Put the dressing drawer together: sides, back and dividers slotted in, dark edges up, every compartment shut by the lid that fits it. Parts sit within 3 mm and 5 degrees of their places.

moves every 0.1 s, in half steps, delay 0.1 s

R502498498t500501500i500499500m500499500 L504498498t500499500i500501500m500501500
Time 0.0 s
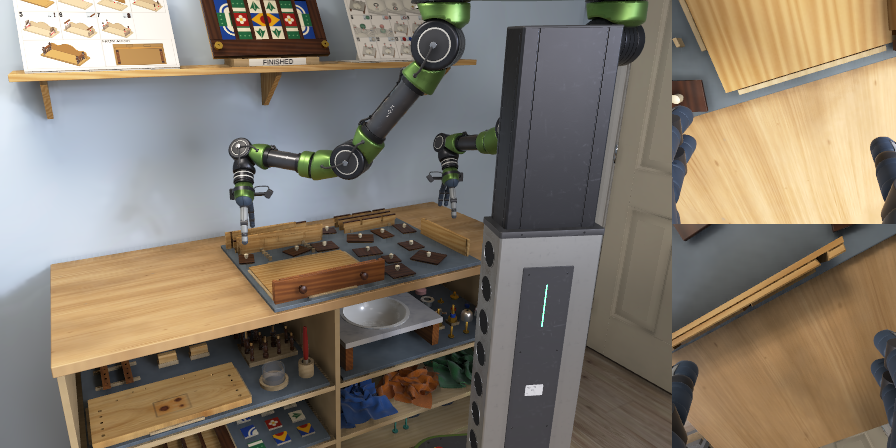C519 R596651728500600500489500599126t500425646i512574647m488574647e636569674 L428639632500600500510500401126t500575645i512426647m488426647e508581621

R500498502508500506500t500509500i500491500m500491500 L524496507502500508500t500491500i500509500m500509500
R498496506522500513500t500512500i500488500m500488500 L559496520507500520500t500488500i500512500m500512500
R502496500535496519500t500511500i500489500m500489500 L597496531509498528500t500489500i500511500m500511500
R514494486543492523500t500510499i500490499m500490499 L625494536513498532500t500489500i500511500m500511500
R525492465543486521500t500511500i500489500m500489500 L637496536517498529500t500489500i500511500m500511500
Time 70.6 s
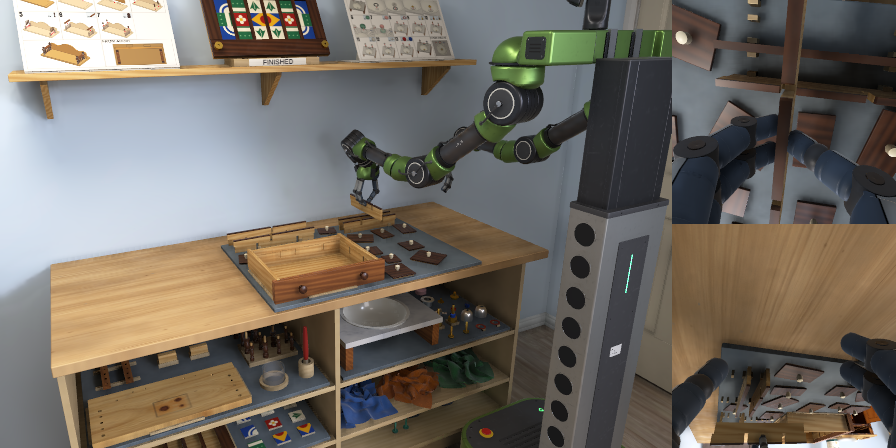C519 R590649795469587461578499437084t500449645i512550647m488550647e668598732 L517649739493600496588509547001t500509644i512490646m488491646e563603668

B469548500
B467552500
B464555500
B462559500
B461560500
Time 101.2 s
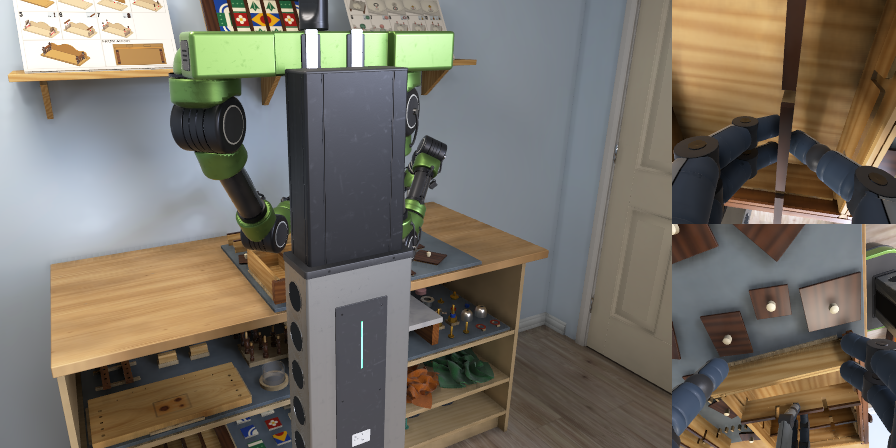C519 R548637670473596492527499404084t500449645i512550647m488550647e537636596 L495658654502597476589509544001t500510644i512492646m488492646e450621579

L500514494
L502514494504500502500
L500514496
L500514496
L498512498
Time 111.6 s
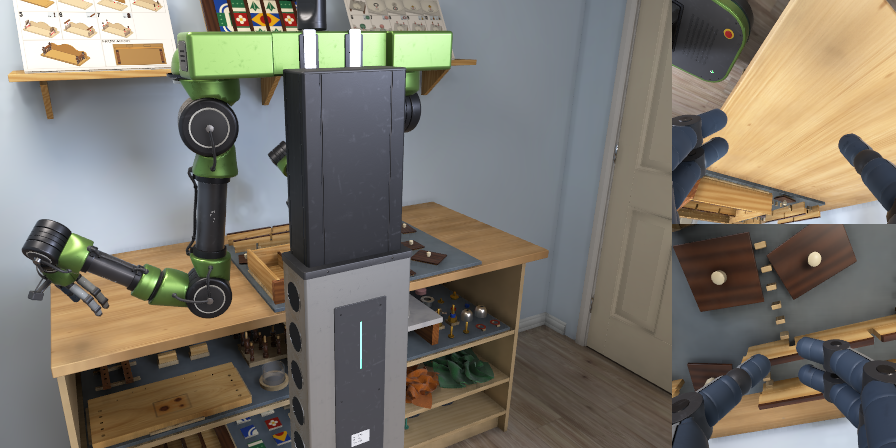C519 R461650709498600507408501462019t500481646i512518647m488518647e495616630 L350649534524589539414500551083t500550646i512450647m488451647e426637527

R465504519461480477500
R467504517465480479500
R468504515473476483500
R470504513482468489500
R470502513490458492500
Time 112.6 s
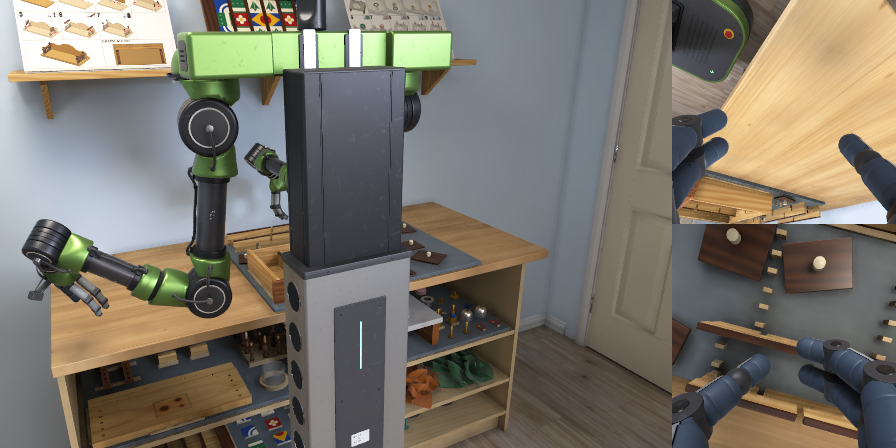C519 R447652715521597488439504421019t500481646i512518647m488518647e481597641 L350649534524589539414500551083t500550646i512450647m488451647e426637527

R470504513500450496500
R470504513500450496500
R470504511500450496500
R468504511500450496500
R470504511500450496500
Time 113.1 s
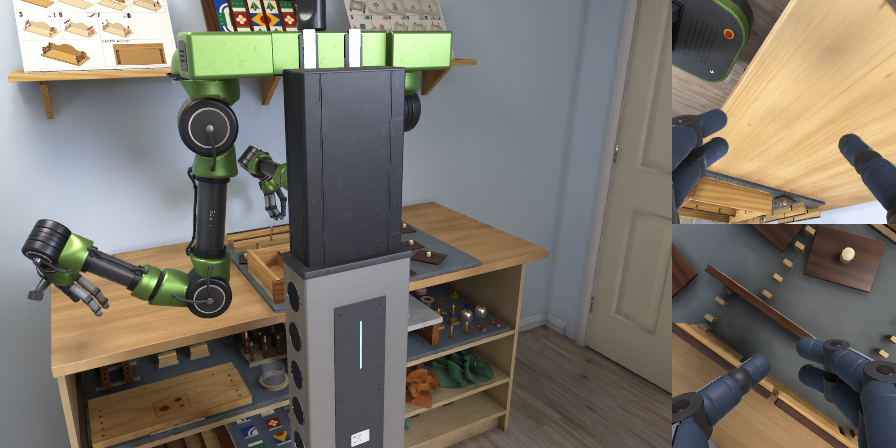C519 R441653718527596496471504405019t500481646i512518647m488518647e479598639 L350649534524589539414500551083t500550646i512450647m488451647e426637527

R470504513500450496500
R470506511500450496500
R470504511500450496500
R470504511500450496500
R470504513502450496500
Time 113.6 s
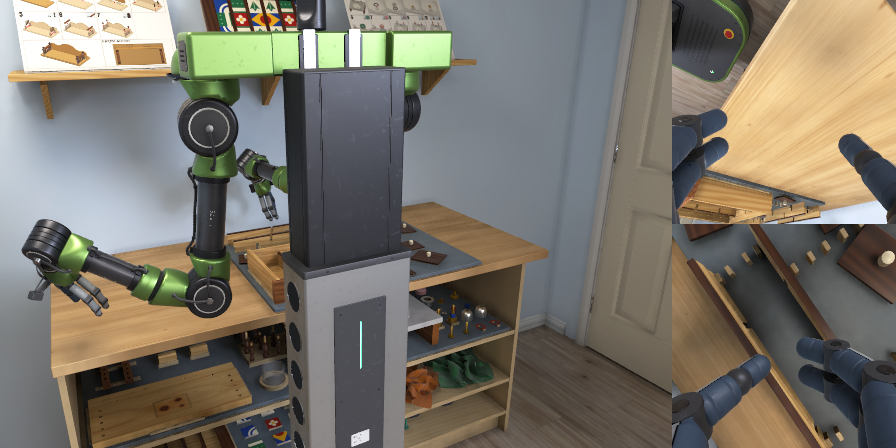C519 R433654721531595507510504401019t500481646i512518647m488518647e478599637 L350649534524589539414500551083t500550646i512450647m488451647e426637527

R470504513502450498500
R472506511502452498500
R474508511502454498500
R476512509502458498500
R480514509502464498500
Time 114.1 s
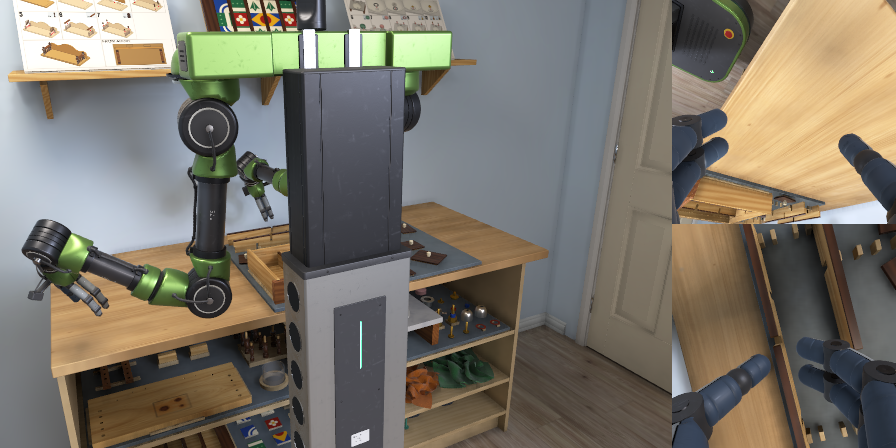C519 R428656724529594517539504408019t500481646i512518647m488518647e479601636 L350649534524589539414500551083t500550646i512450647m488451647e426637527

R488510506502476498500
hold
R500500500
hold
hold
hold
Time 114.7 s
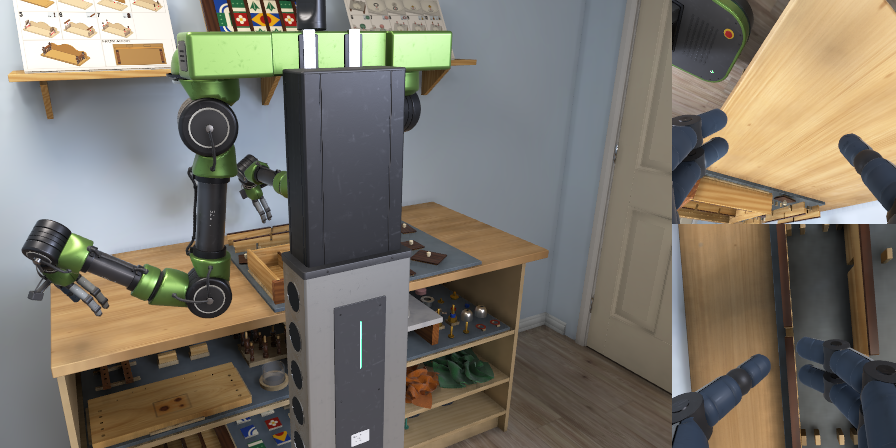C519 R426657725528594520548505413019t500481646i512518647m488518647e479601635 L350649534524589539414500551083t500550646i512450647m488451647e426637527

hold
hold
R506498498
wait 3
R502498500
hold
R504510500500498502500
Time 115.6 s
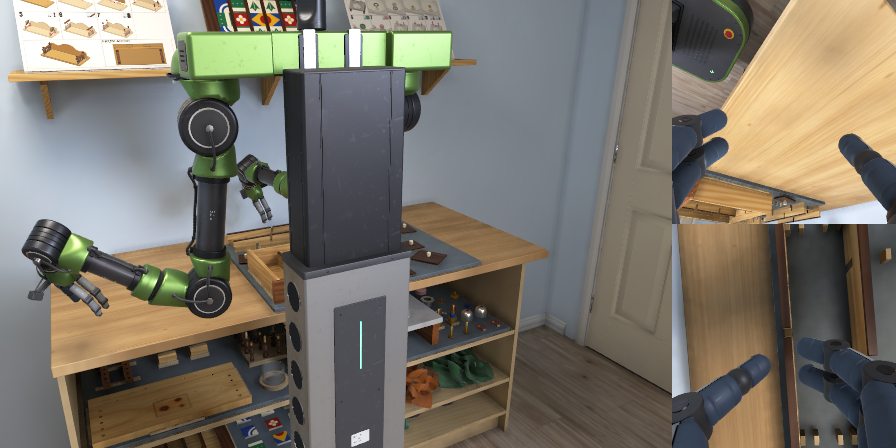C519 R426657725528594520548505413019t500481646i512518647m488518647e479602635 L350649534524589539414500551083t500550646i512450647m488451647e426637527

R506532500
R508552498t500505500i500495500m500495500
R506560500
R504550498t500505500i500495500m500495500
R502530498t500505500i500495500m500495500
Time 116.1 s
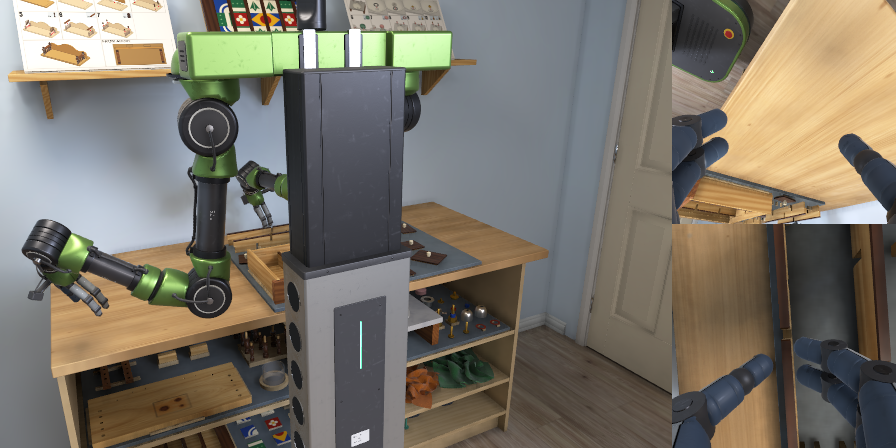C519 R427666725527594520549505413012t500485646i512514647m488514647e479601636 L350649534524589539414500551083t500550646i512450647m488451647e426637527

R502512498t500505500i500495500m500495500
Rt500505500i500495500m500495500
Rt500501500i500499500m500499500
Rt500513494i500491496m500491496
R504484498t500525485i500481490m500481490
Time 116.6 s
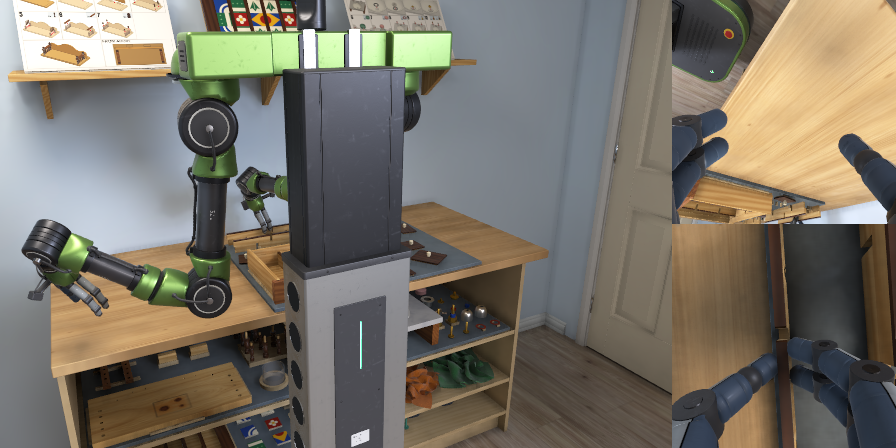C519 R426668725527594521549505413005t500488646i512511647m488511647e479601636 L350649534524589539414500551083t500550646i512450647m488451647e426637527

R504456498t500532478i500474485m500474485
R500434492500506500500t500530480
R495434482500512500500i500474486m500474486
R489442466500522500500t500528482
R482452449498532500500
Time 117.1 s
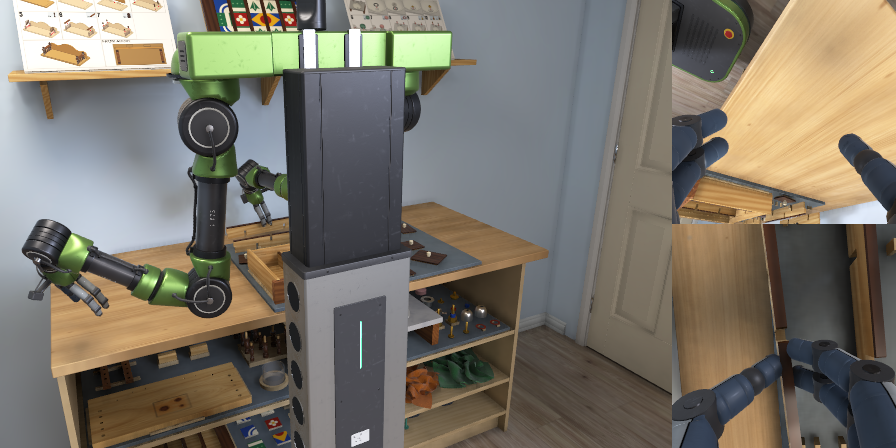C519 R426659723528594520546505411001t500492644i512510646m488510646e479602634 L350649534524589539414500551083t500550646i512450647m488451647e426637527

R474456437498542500500 L502498500
R472458429498548498500
R472462427498550498500
R472466425498550498500
R472466425498550500500
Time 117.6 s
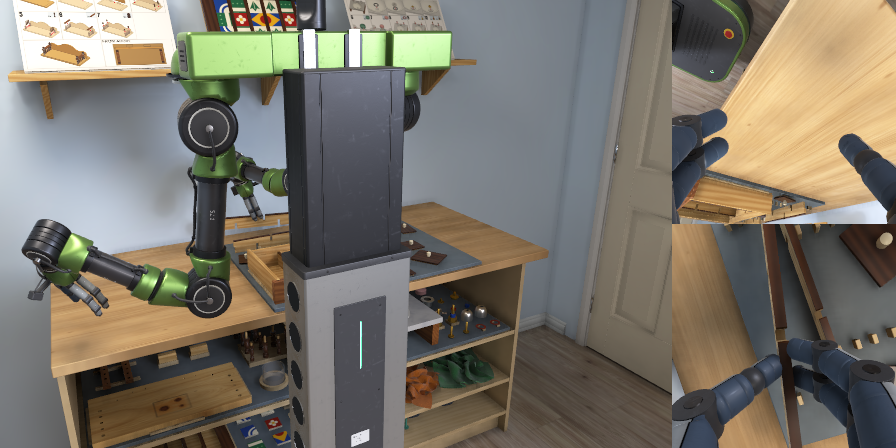C519 R420650709533594508514504401001t500492644i512510646m488510646e471597631 L350649534524589539414500551083t500550646i512450647m488451647e426637527

R472468425498550500500
R474468425498550500500
R474468425496550500500
R474468425496550500500
R472468425496550500500t500528483i500473485m500473485
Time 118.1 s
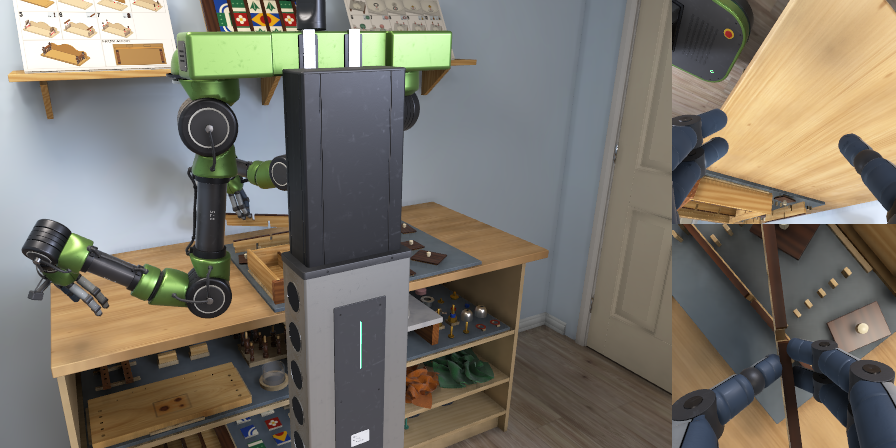C519 R414645695533594496482502402001t500492644i512510646m488510646e462589629 L350649534524589539414500551083t500550646i512450647m488451647e426637527

R474468425496550500500
R474468425496550500500
R476468427498548500500
R476468427498546502500
R482474441502534506500
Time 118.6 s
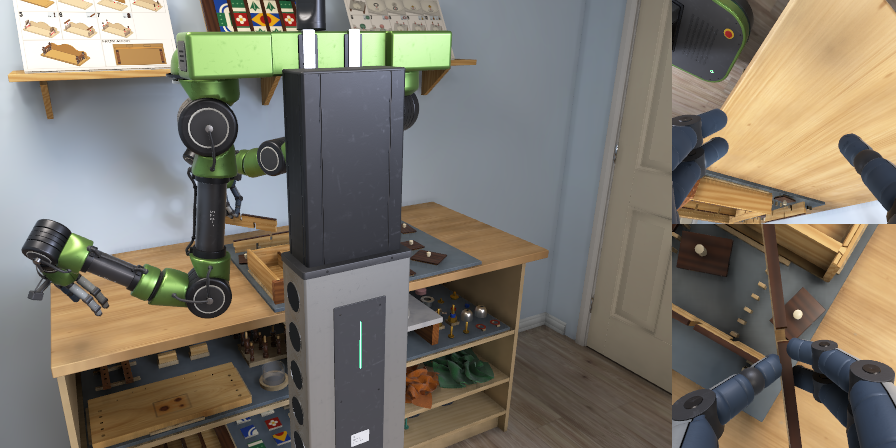C519 R407639679529594483449501414001t500492644i512510646m488510646e455578628 L350649534524589539414500551083t500550646i512450647m488451647e426637527

R491482460506512514500
R499490478511494518500
R503492482517484523500
R501488476521482529500
R497484462523486537500
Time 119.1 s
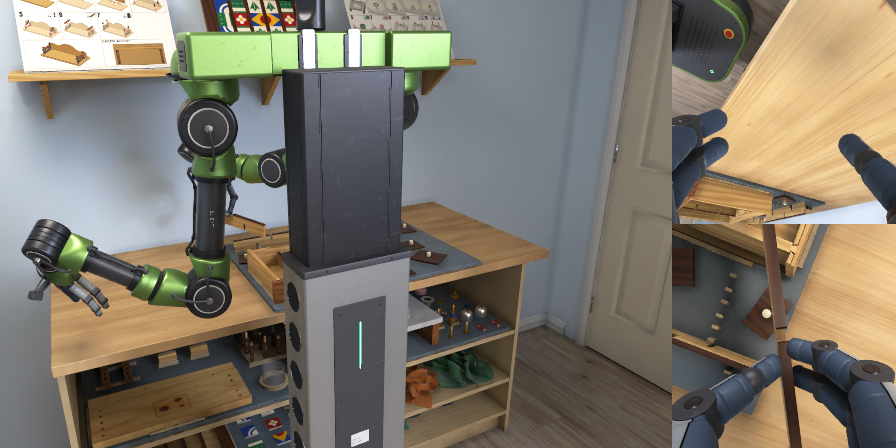C519 R404636672516598490446500416001t500492644i512510646m488510646e461595621 L350649535524589539414500551083t500550646i512450647m488451647e426637527

R490480450521492541500
R488476442519500545500
R486476440515506546500
R486480440509510546500
R486488444503514544500
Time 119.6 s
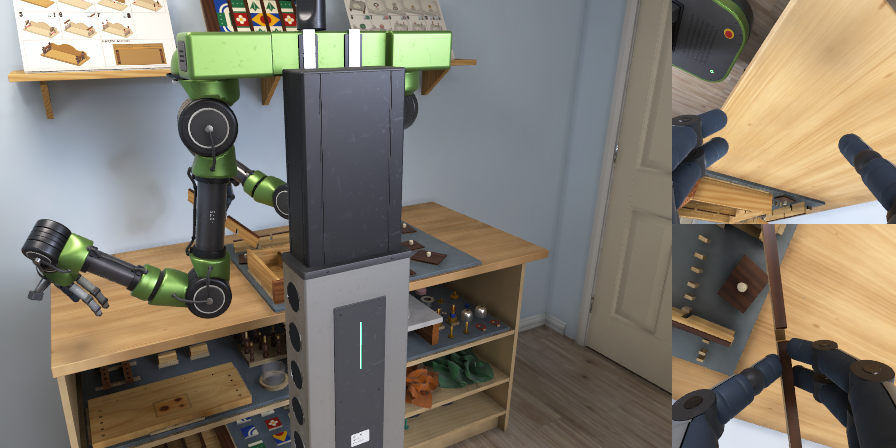C519 R401632663488599503448497415001t500492644i512510646m488510646e471611610 L350649534524589539414500551083t500550646i512450647m488451647e426637527

R486496446497516544500
R488502450493520544500
R488506452487522542500
R489508454483524541500t500527483i500473484
R489510454481526539500
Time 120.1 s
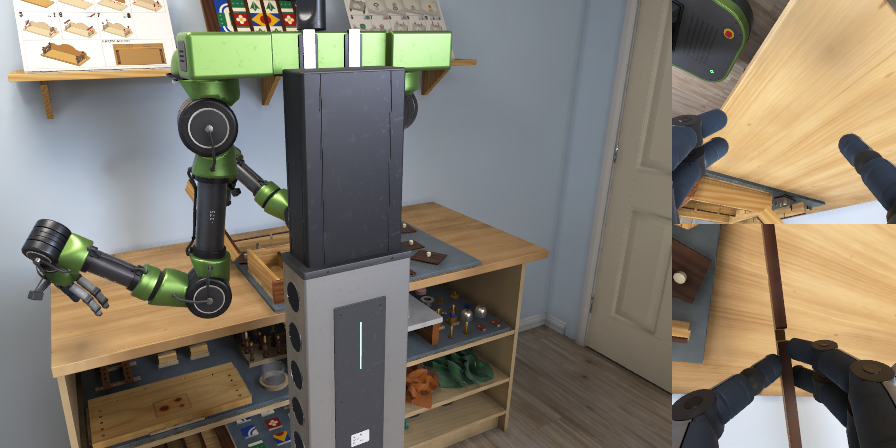C519 R397632651456590504440474424001t500492644i512510646m488510646e480620604 L350649534524589539414500551083t500550646i512450647m488451647e426637527

R489510456479526537500
R489508458475528535500
R491508462473528533500
R491508462471528529500
R491508464471528527500
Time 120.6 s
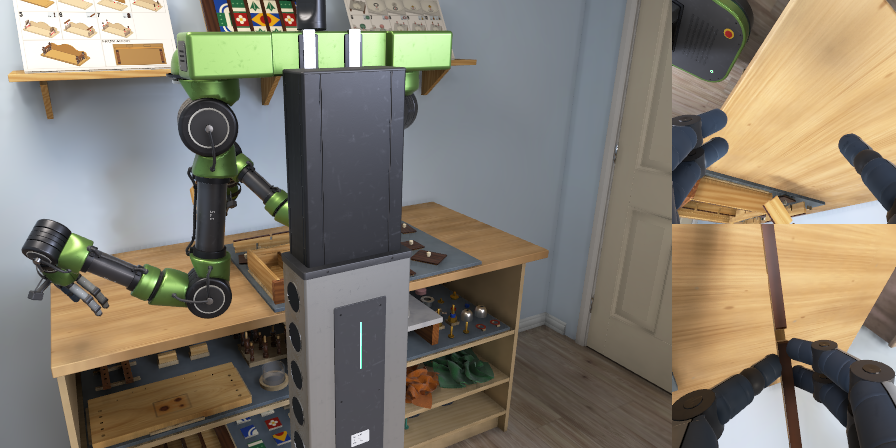C519 R394634644438578501436450441001t500492644i512510646m488510646e487625601 L350649534524589539414500551083t500550646i512450647m488451647e426637527

R491508464469528525500
R491508464467530523500
R491508466465530521500
R491506466465530519500
R491506466463530517500t500527484i500473484m500473484
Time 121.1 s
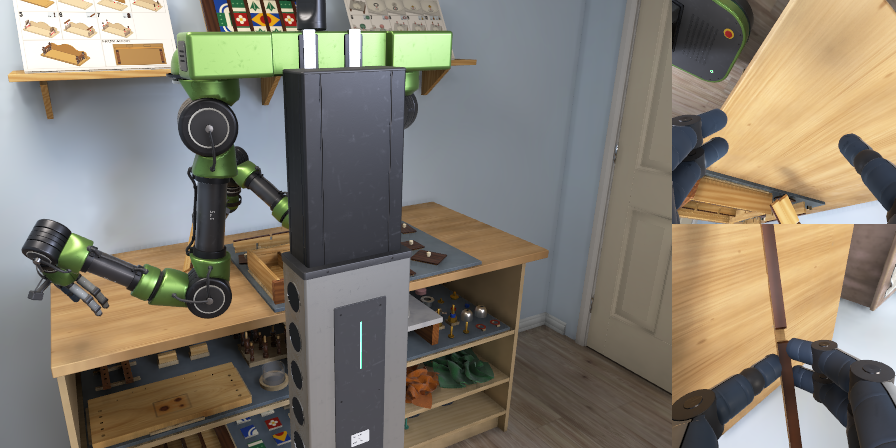C519 R390636636425566499437428471001t500492644i512510646m488510646e491627599 L350649534524589539414500551083t500550646i512450647m488451647e426637527

R491506466462530513500
R491506466462530511500
R491506466460530509500
R491506466460528507500
R491506466460528505500
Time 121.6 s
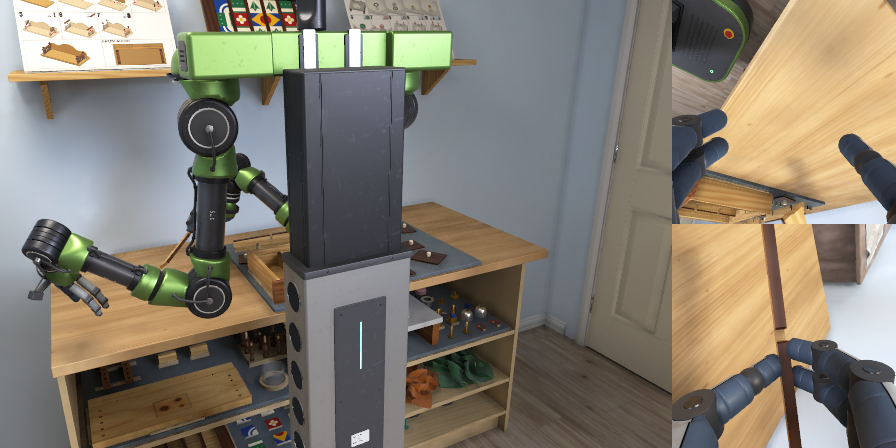C519 R388637630420560500440420502001t500491644i512510646m488510646e493628598 L350649534524589539414500551083t500550646i512450647m488451647e426637527

R493504472468522503500
hold
hold
hold
hold
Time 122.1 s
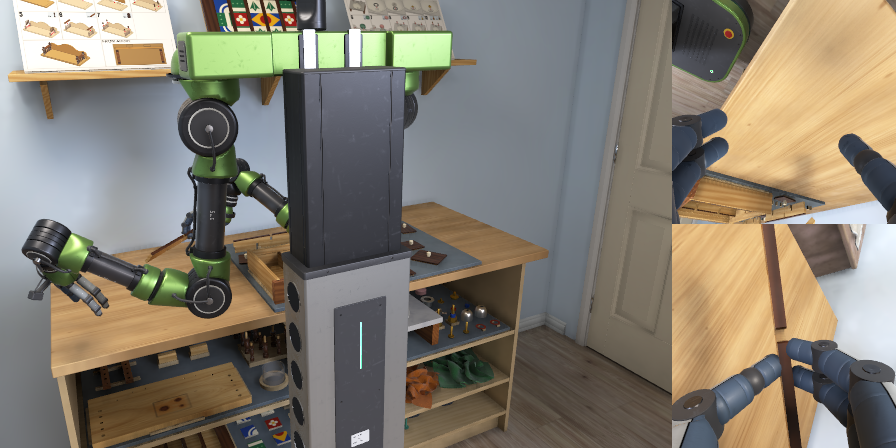C519 R386638626419558499443421523001t500491644i512510646m488510646e493628598 L350649534524589539414500551083t500550646i512450647m488451647e426637527

R498500488488508498500
R493504476474518497500
R487506466464526495500
R487506460460528493500
R485506458460526489500t500526485i500472484
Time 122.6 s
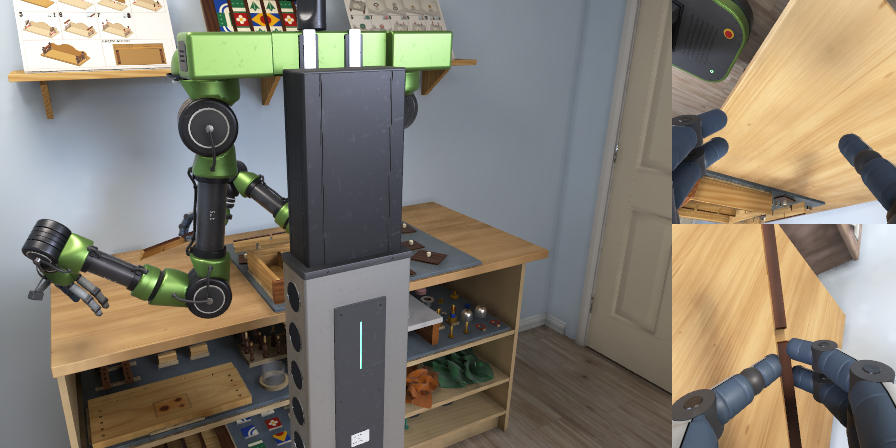C519 R384639621420560499445428542001t500491644i512510646m488510646e492628598 L350649534524589539414500551083t500550646i512450647m488451647e426637527

R485506456460526487500
R485506456461526485500
R482506453461526481500
R480508449463524477500
R478508445463522475500
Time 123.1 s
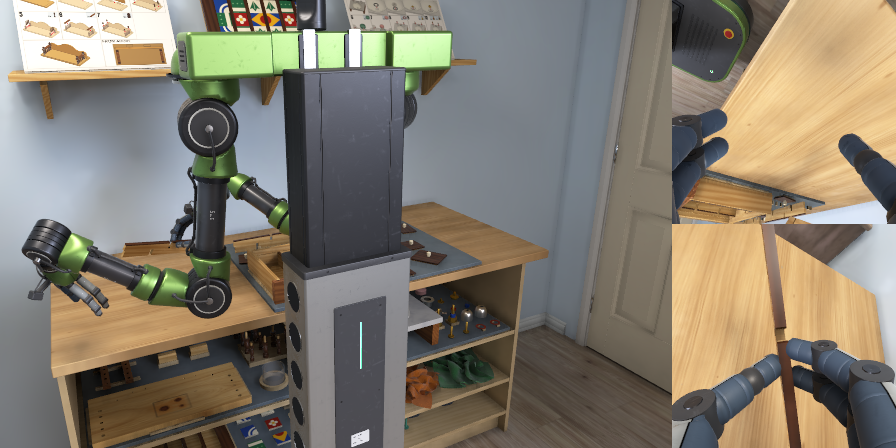C519 R380641611428570495449452571001t500491644i512510646m488510646e487626598 L350649534524589539414500551083t500550646i512450647m488451647e426637527

R476508439467522471500
R474510435469520469500
R472510431475520465500
R470512427479518463500
R470512425487516460500
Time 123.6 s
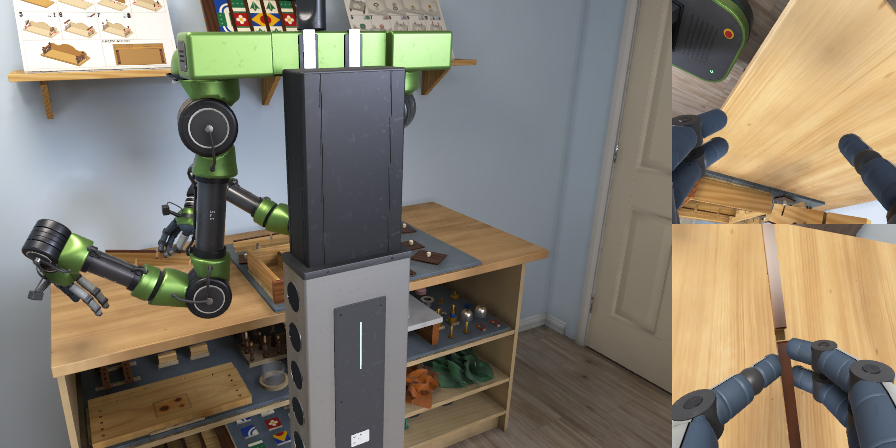C519 R375644599444582490452477585001t500491644i512510646m488510646e477620597 L350649534524589539414500551083t500550646i512450647m488451647e426637527

R472514427491514460500
R474518433497512464500
R478520443499512470500
R487514462
R495506480
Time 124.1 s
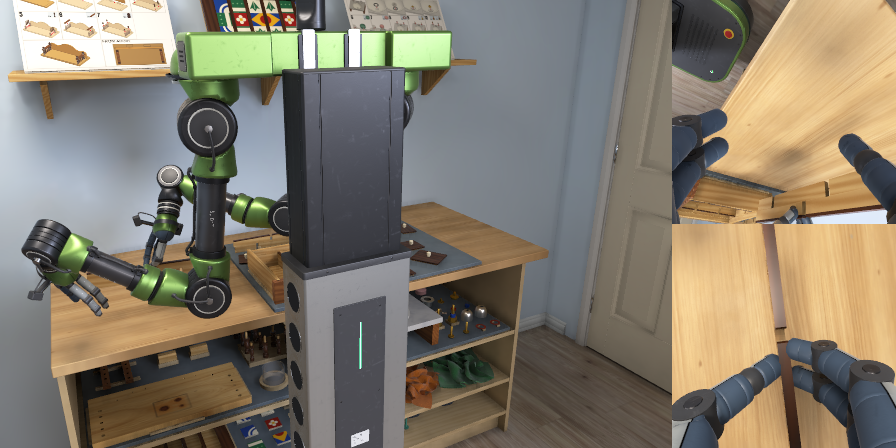C519 R369648586464593492456491589001t500491644i512510646m488510646e466611592 L350649534524589539414500551083t500550646i512450647m488451647e426637527

R502500492500502498500
R504500498
hold
hold
L502500498 B500498500
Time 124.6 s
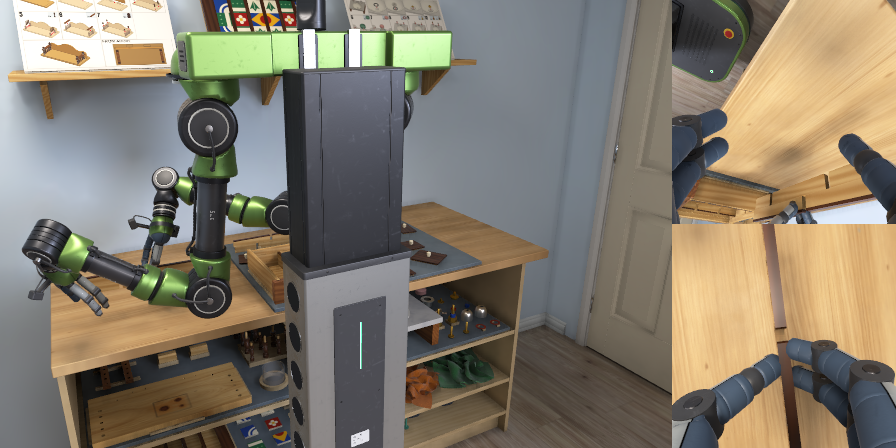C519 R369649585465593492457492590001t500491644i512510646m488510646e465611592 L350649535524589539414500551083t500550646i512450647m488451647e426637527

Ri500472483m500472483 B499493500
B498484500
B498475500
B497467499
B496459499
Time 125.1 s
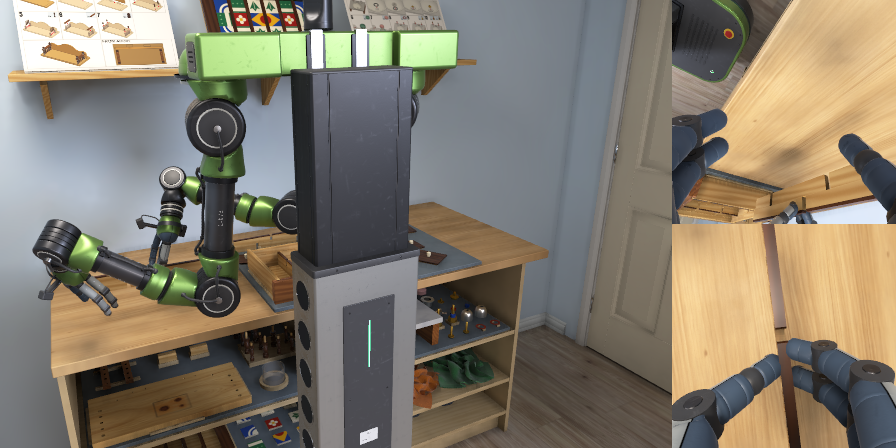C519 R378649589465593492457492590001t500491644i512510646m488509646e475611596 L358649538524589539414500551083t500550646i512450647m488451647e435637531

B495452499
B495446500
B494441500
B494436499
B493433499
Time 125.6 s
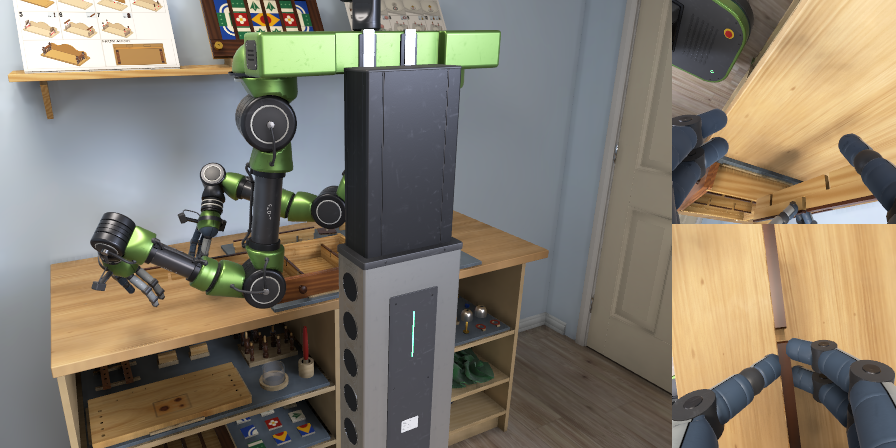C519 R405649600465593492457492590001t500491644i512510646m488509646e501611607 L385649550524589539414500552083t500550646i512450647m488451647e461637542

Rt500525486 B493430499
B493428499
B493427499
B492427499
B493428499
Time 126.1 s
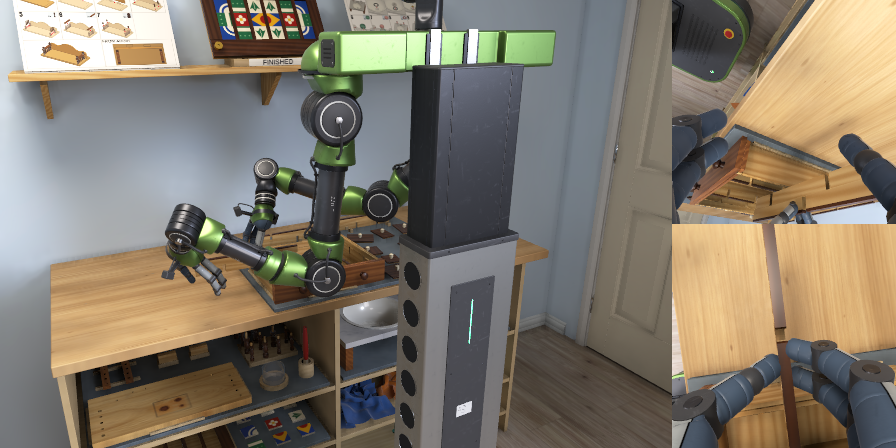C519 R444649617465593492457492590001t500491644i512509646m488509646e536611622 L424649566524589539415500552083t500550646i512450647m488451647e496637557

B493431499
B494435499
B494439499
R500498498 B495444499
B495451500
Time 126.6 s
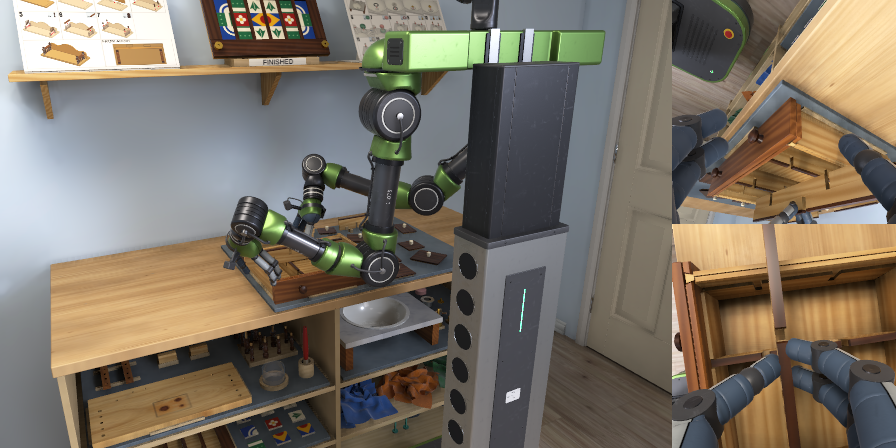C519 R474649630465593492458492590001t500491644i512509646m488509646e568611635 L454649579524589539415500552083t500550646i512450647m488451647e527637570

B495457500
B496464500
B497472499
B498481499
B499490500
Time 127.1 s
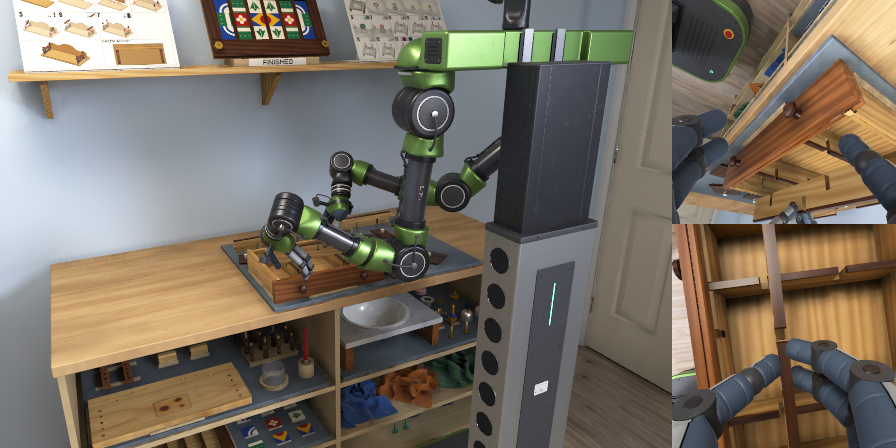C519 R489648636465593492458492590001t500491644i512509646m488509646e584611641 L468649585524589539415500552083t500550646i512450647m488451647e544637576

hold
hold
hold
hold
hold
